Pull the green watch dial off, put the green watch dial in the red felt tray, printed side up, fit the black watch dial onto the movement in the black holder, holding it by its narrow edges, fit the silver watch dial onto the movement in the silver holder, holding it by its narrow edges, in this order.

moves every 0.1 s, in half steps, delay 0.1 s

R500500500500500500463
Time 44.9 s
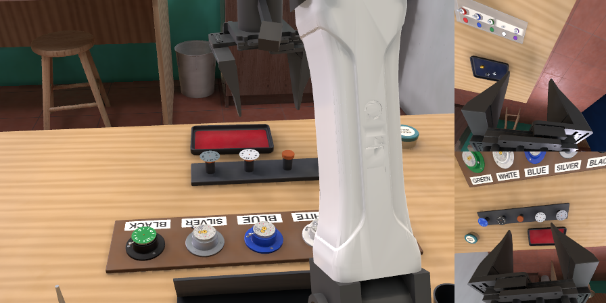C533 R514571384500600498401499485075 L368572362501600498401501485075

R493500495500506500500
R481502485500516502500
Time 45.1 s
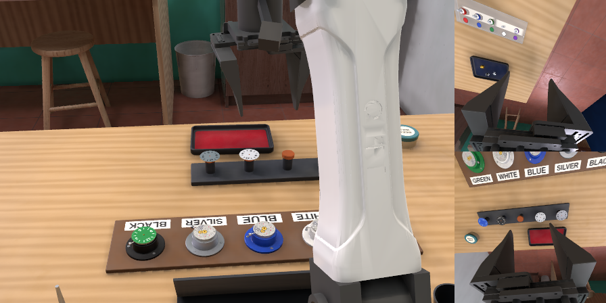C533 R514571384500600498401499486049 L368572362501600498401501485075

R472504474500526502500
R464504465500534502500
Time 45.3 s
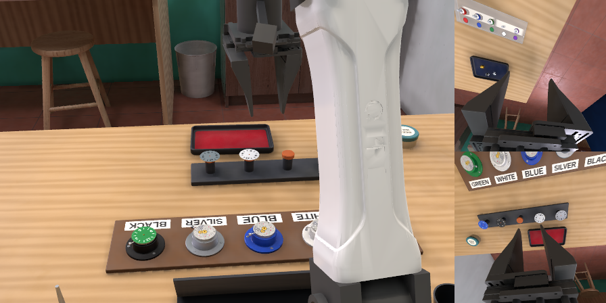C533 R512572382499600497400499493038 L368572362501600498401501486075

R460504462502540502500
R457506458502544502500
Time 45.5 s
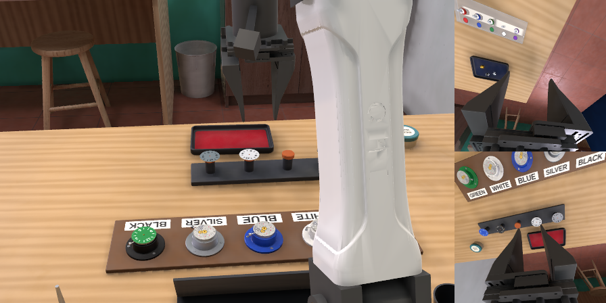C533 R508572379498600498400499504038 L368572362501600498401501486075

R457508458500544502500
R457510458500544502500
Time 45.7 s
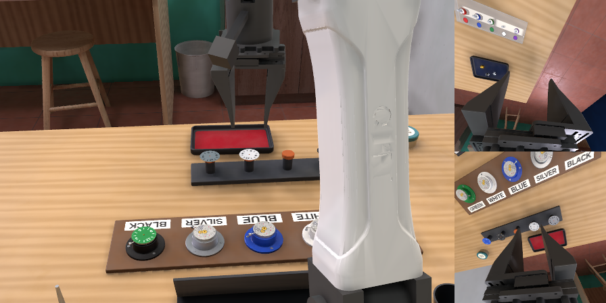C533 R505573376498600498402498517038 L368572362501600498401501485075

R457512460500544502500
R457512460500544502500
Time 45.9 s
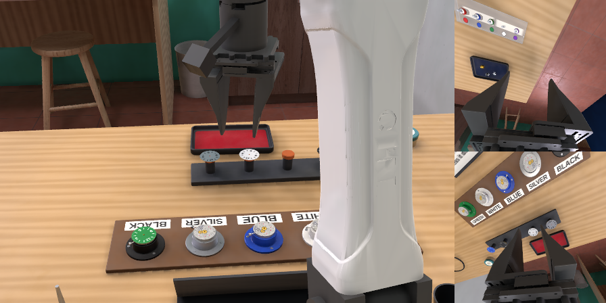C533 R501574372497600498405498530038 L368572362501600498401501485075

R457512460500544502500
R457510460500542502500
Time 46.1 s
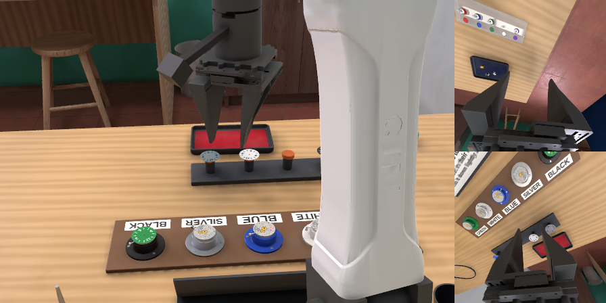C533 R498575369497600499409498542038 L368572362501600498401501485075

R457510458500542502500
R457510460500544502500
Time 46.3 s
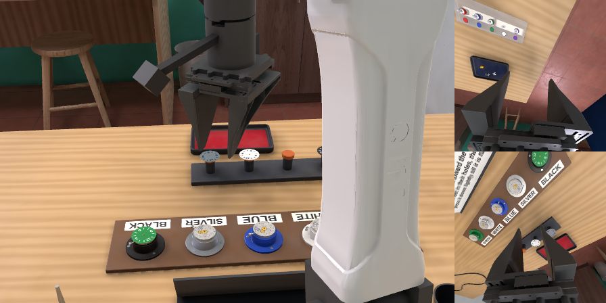C533 R494576366496600499415497553038 L368572362501600498401501485075

R457512460500544502500
R457512460500544502500
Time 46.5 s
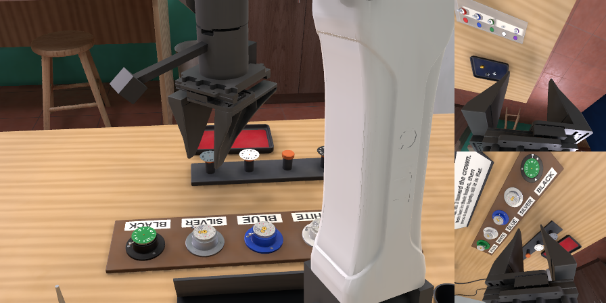C533 R491577362496600500423497564038 L368572362501600498401501485075

R457514458500544502500
R459514458500544502500
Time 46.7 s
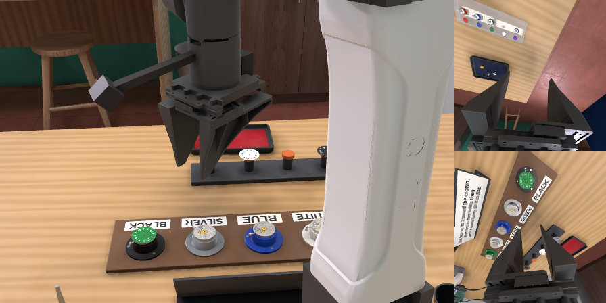C533 R487578359495600500432497573038 L368572362501600498401501485075

R459516458500544500500
R457518460500542500500
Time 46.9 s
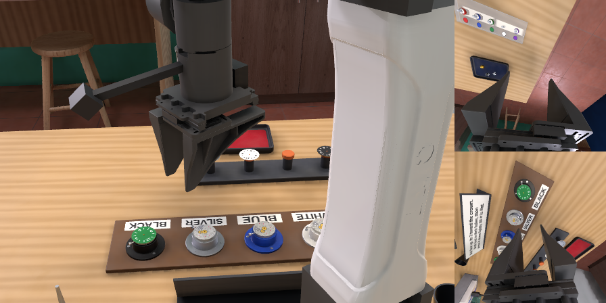C533 R483579355495600501442497582038 L368572362501600498401501485075

R460520462500542500500
R464522463500542502500
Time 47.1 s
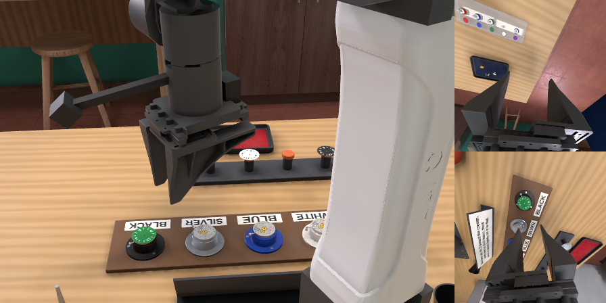C533 R480581352495600501453497588038 L368572362501600498401501486075

R471522468500538502500
R478522477500530500500
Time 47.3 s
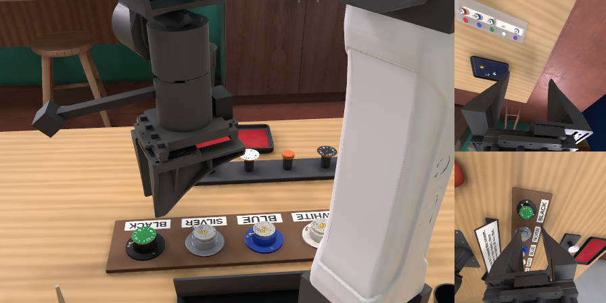C533 R477583349495600501464497593038 L368572362501600498401501485075

R486516488500520500500
hold
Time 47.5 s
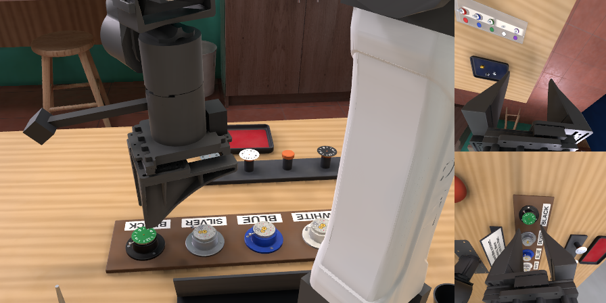C533 R475585348495600501471497596038 L368572362501600498401501486075

hold
R500500498
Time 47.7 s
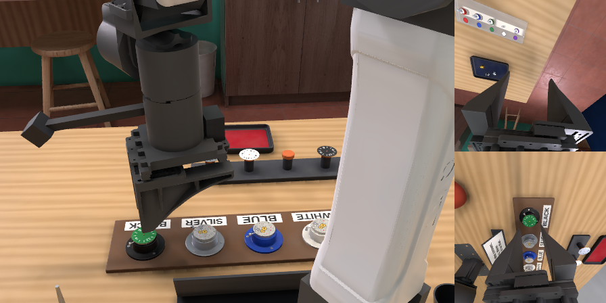C533 R475585348495600501472497596038 L368572362501600498401501485075

hold
hold
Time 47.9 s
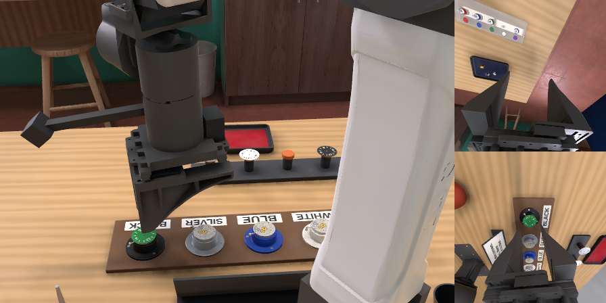C533 R475585347495600501472497596038 L368572362501600498401501485075

hold
R495508497498500502500
R491516495496500503500
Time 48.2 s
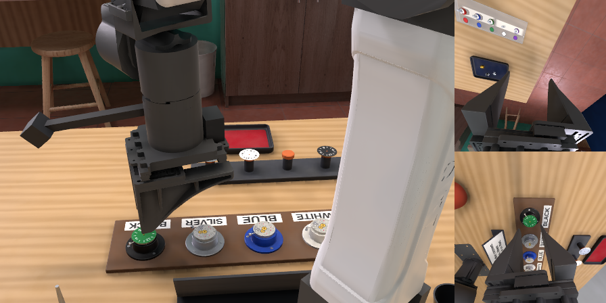C533 R475585347495600501472497596038 L368572362501600498401501485075

R491524495496500503500
R493528497
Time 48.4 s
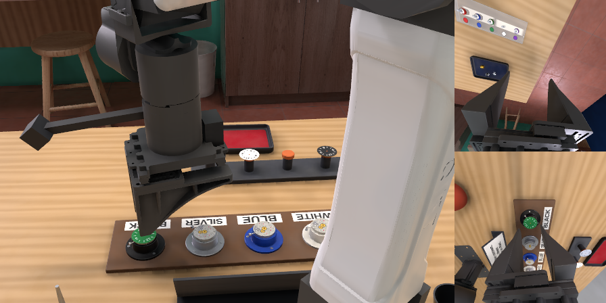C533 R474587347493600500472498596038 L368572362501600498401501486075

R497528496
R498524498498500500497
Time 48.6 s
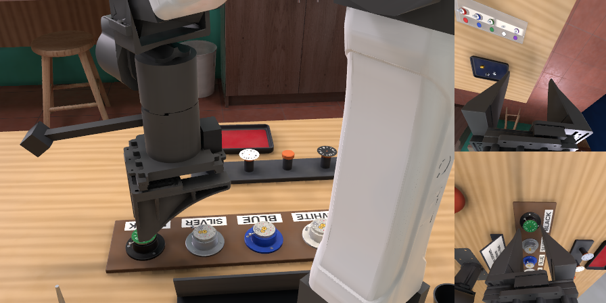C533 R474589347494600500472498596038 L368572362501600498401501485075

R500518498
R500512498
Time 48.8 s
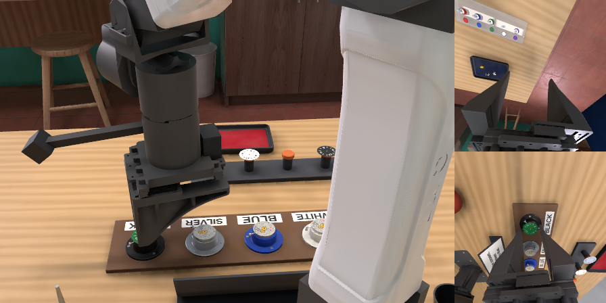C533 R474590347493600500472498596035 L368572362501600498401501485075

hold
hold
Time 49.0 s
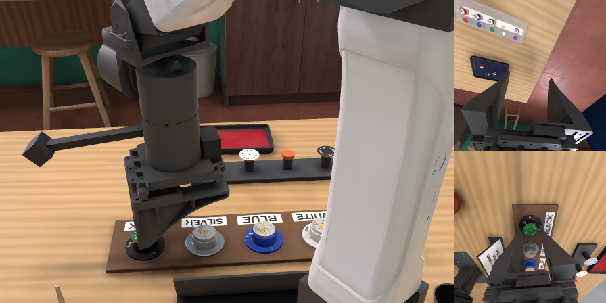C533 R474591347493600500472498596035 L368572362501600498401501485075

hold
R500504498
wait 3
R500504500500500500497
R502502500500500500494
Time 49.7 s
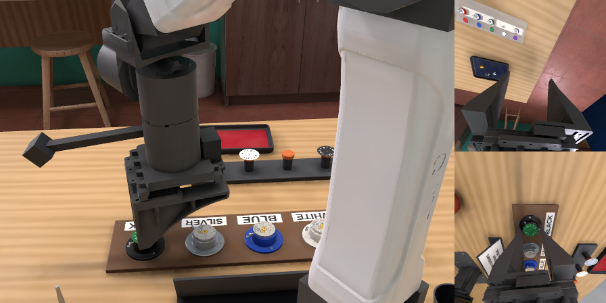C533 R474591347493600500472498596035 L368572362501600498401501485075

R502502500
R500502498500500500497
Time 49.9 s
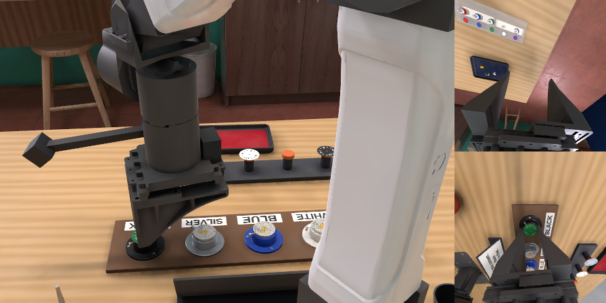C533 R474591347493600500472498596029 L368572362501600498401501485075

hold
R502502500500500500497
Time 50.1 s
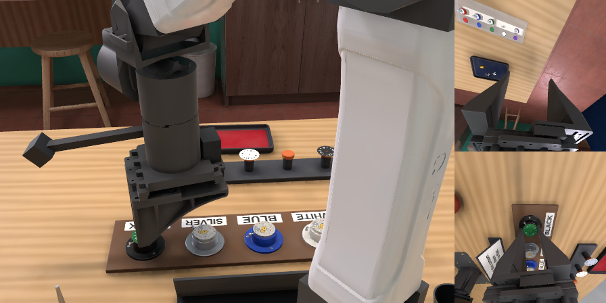C533 R474591347493600500472498596028 L368572362501600498401501485075

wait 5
R500496500
R500492500
R500486502
R500484502
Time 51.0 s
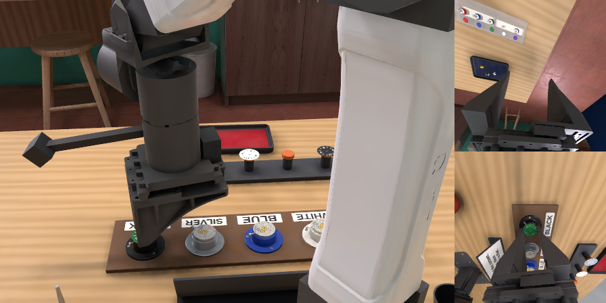C533 R474591347493600500472498596028 L368572362501600498401501485075

R500486502
hold
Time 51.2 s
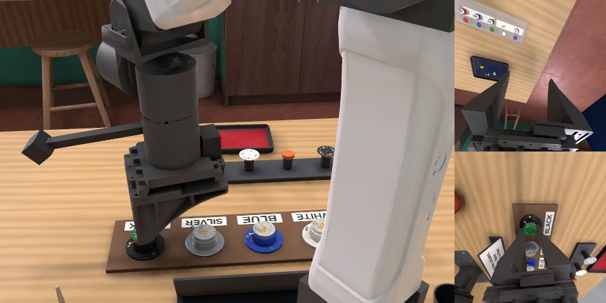C533 R474589347494600500472498596028 L368572362501600498401501485075

hold
R498494502502500502500
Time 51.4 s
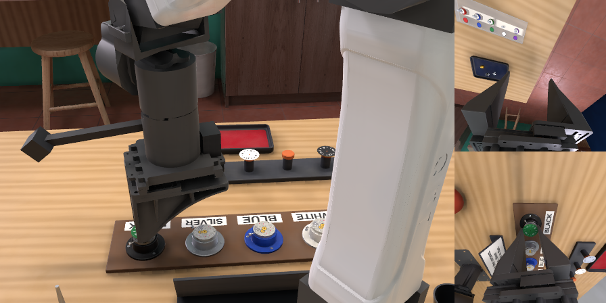C533 R474589347494600500472499596028 L368572362501600498401501485075

hold
R501494504
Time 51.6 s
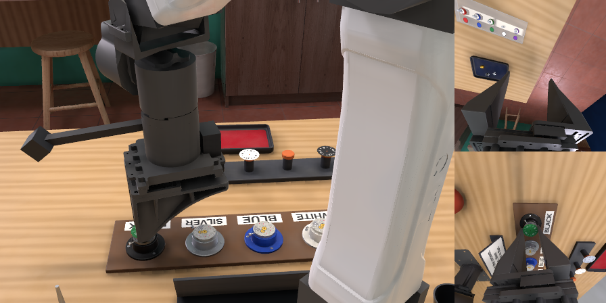C533 R474589347493600500472498596028 L368572362501600498401501485075

R506486511500502500500
R512474522
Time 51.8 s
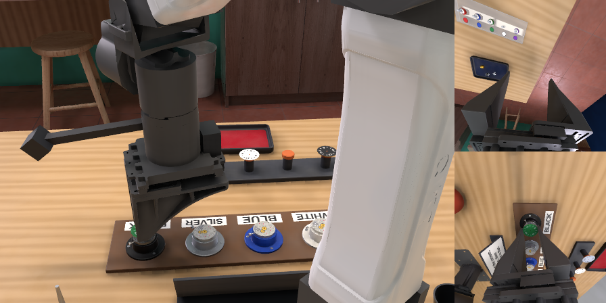C533 R474588347494600500472498596028 L368572362501600498401501485075

R525468553500504500500
R537470581500506500500
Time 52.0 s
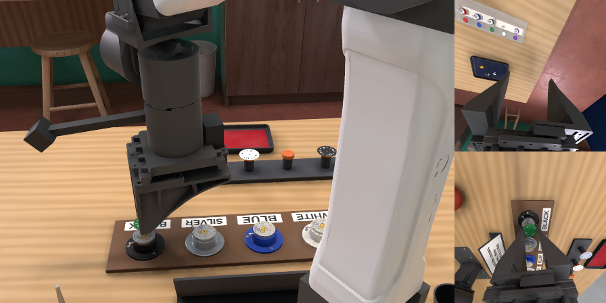C533 R476586351493600500473498596028 L368572362501600498401501485075

R549480606500508500500
R555490619500508500500
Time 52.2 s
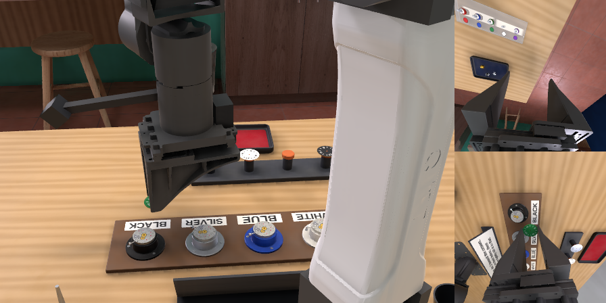C533 R480584359494600501475498597028 L368572362501600498401501485075

R557496627500508500500
R557500629500508500500
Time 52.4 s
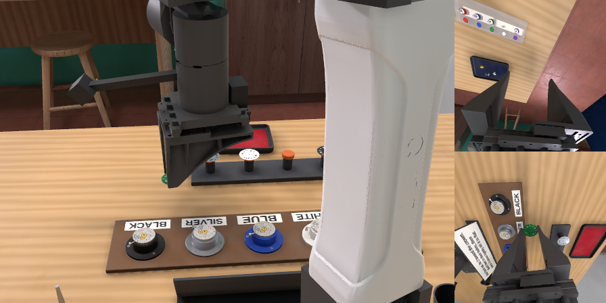C533 R484583370494600501477497597028 L368572362501600498401501485075

R557506629500508500500
R556512625500508500500
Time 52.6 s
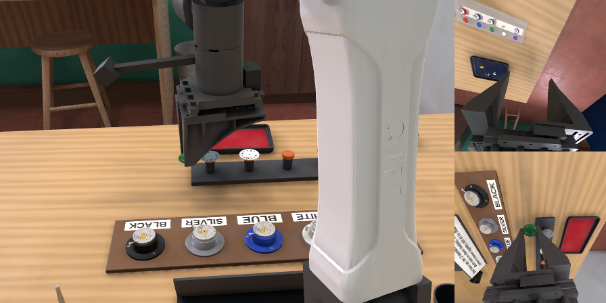C533 R489583381494600502479497598028 L368572362501600498401501485075

R553518617500508500500
R550520608498508502500
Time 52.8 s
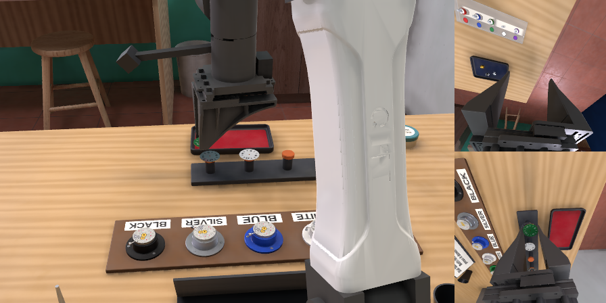C533 R494585392494600503482496598028 L368572362501600498401501485075

R543520592498508502500
R539520577
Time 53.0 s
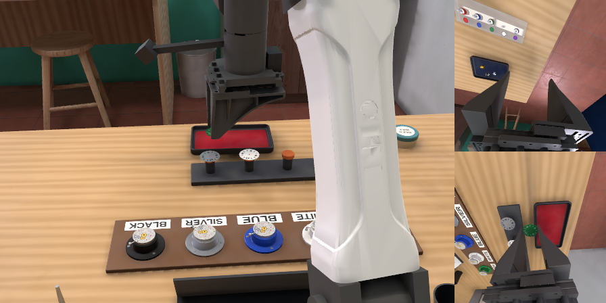C533 R497586401494600503484496599028 L368572362501600498401501485075

R527520556500504500500
R518520538
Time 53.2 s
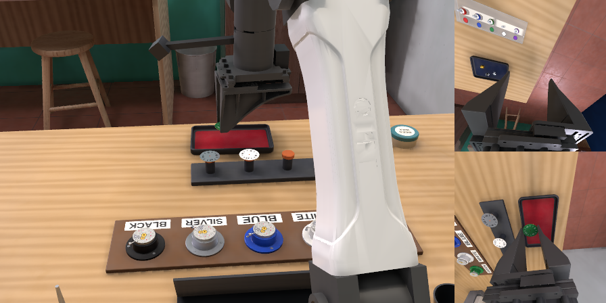C533 R500588406494600504485495599028 L368572362501600498401501486075

R509514519
hold
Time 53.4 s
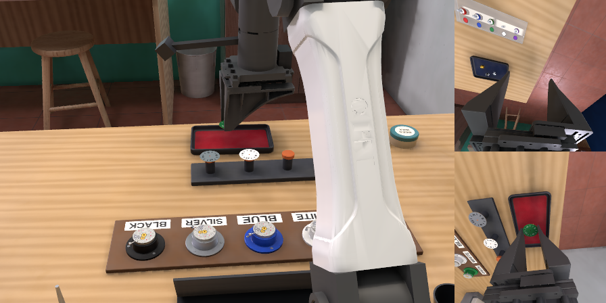C533 R501589408494600504486495599028 L368572362501600498401501486075

hold
hold
